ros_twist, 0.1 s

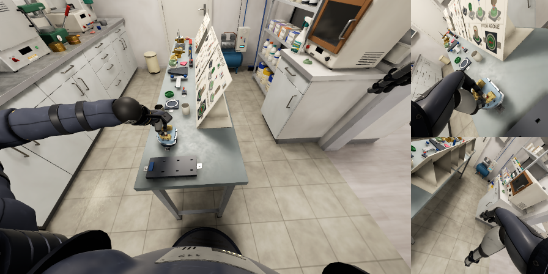R 416 -375 348, 0 0 -100, 100 0 0, 96, tips 15 -12 123, 21 106 124, 4 106 125, -13 107 122, -28 104 102. L 502 228 93, 0 0 -100, -100 7 0, 1, tips 15 -35 124, 16 -57 125, 7 -45 65, -10 -42 58, -22 -41 52. Base. Head 6 50. Camera 127 8 528, 64 7 -77, 10 -99 0

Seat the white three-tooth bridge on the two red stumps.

right_twist: {linear: {x: 0.000, y: 0.000, z: 0.000}, angular: {x: 0.00, y: 0.00, z: 0.00}}
right_gripper: {position: 0.096}
right_thumb: {thumb_x: 0.000, thumb_y: 0.000, thumb_z: 0.000}
right_index: {index_x: 0.000, index_y: 0.000, index_z: 0.000}
right_middle: {middle_x: 0.000, middle_y: 0.000, middle_z: 0.000}
right_ring: {ring_x: 0.000, ring_y: 0.000, ring_z: 0.000}
right_little: {little_x: 0.000, little_y: 0.000, little_z: 0.000}
left_twist: {linear: {x: 0.001, y: -0.001, z: -0.012}, angular: {x: 0.00, y: 0.00, z: 0.00}}
left_gripper: {position: 0.000}
left_thumb: {thumb_x: 0.000, thumb_y: 0.000, thumb_z: 0.000}
left_index: {index_x: 0.000, index_y: 0.000, index_z: 0.000}
left_middle: {middle_x: 0.000, middle_y: 0.000, middle_z: 0.000}
left_ring: {ring_x: 0.000, ring_y: 0.000, ring_z: 0.000}
left_little: {little_x: 0.000, little_y: 0.000, little_z: 0.000}
cmd_vel: {linear: {x: 0.000, y: 0.000}, angular: {z: 0.00}}
head: {pan: 0.00, tilt: 0.00}
